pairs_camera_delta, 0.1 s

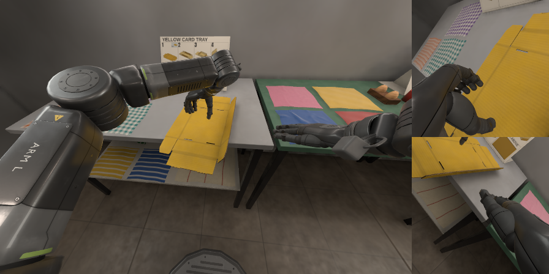R 250 57 374, 2 70 71, -28 -68 68, 29, tips 56 103 74, 26 141 101, 5 154 102, -18 145 97, -40 123 85. L -18 -101 564, 2 70 71, 75 46 -47, 62, tips 15 -9 125, 21 -86 126, 4 -87 125, -13 -87 122, -27 -88 109. Base. Head 6 36. Camera 1265, -2 -70 -71

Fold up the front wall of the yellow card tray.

R: position x=+0 y=+0 z=+0 thumb thumb_x=+0 thumb_y=+0 thumb_z=+0 index index_x=+0 index_y=+3 index_z=-4 middle middle_x=+0 middle_y=+0 middle_z=+0 ring ring_x=+0 ring_y=-1 ring_z=+0 little little_x=+0 little_y=+0 little_z=+0 | L: position x=+4 y=-3 z=-6 rotation rx=+0.1 ry=+7.1 rz=+7.0 grip=-5 thumb thumb_x=+1 thumb_y=-7 thumb_z=+0 index index_x=+0 index_y=+5 index_z=+0 middle middle_x=+0 middle_y=+4 middle_z=+0 ring ring_x=+0 ring_y=+0 ring_z=+0 | base forward=+0 left=+0 turn_left=+0.0
